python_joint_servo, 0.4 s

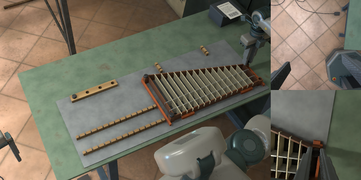R joints 106 92 -102 83 -91 93 4, 419 -752 62, 0 0 -100, -21 -98 0, 18. L joints 129 60 -110 112 -67 97 -131, 505 363 239, 0 0 -100, 0 -100 0, 128. Torso joints 630. Base. Camera -140 324 1257, 49 -38 -79, -61 -79 0
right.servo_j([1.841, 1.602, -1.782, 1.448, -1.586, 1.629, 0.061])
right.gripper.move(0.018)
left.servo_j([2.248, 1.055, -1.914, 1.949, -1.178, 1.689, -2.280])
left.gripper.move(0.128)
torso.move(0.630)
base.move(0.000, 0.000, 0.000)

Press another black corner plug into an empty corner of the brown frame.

right.servo_j([1.815, 1.602, -1.801, 1.444, -1.573, 1.581, 0.058])
right.gripper.move(0.000)
left.servo_j([2.247, 1.051, -1.915, 1.945, -1.177, 1.689, -2.281])
